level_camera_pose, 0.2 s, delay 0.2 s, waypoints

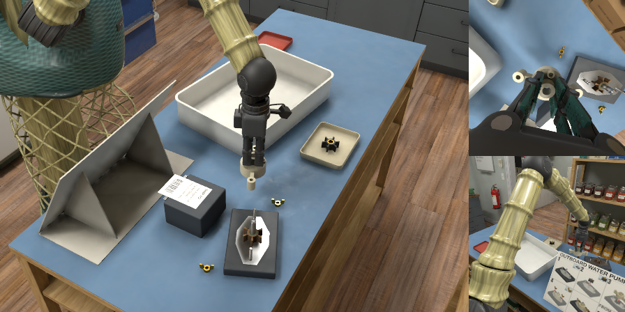R 51 841 948, 0 100 1, -11 1 -99, 23. Base. Camera 989, 0 67 75, 100 0 0
R513710487500600501489501401023 B500500500

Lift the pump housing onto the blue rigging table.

R513721490500600501490501401000
